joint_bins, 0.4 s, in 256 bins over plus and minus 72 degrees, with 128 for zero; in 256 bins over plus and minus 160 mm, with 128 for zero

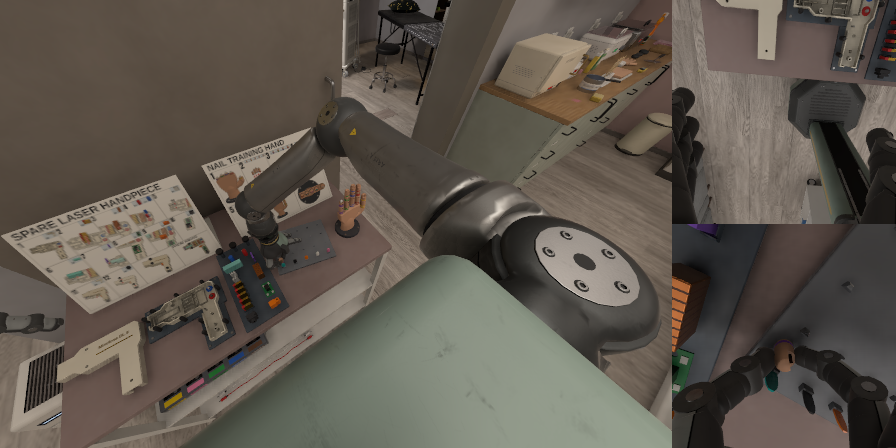R joints 91 10 -132 82 -51 4 -136, 536 -96 32, 2 -4 -100, 50 -87 4, 11, tips 0 -15 144, 23 97 133, 0 14 146, -23 96 135. L joints -17 134 23 124 -64 34 -123, 427 340 390, 0 0 -100, 0 -100 0, 126, tips 0 76 145, 23 -74 147, 0 -74 147, -23 -74 147. Torso joints 818. Base. Head -35 53. Camera 116 -41 746, 49 -34 -80, -57 -82 0

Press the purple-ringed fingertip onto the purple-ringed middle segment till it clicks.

135 133 132 137 122 128 139 0 128 129 128 128 121 132 128 128 128 128 123 130 128 128 128 128 128 128 128 255 128 128 128 128 128 128 128 128 128 128 128 128 128 128 128 128 128 128
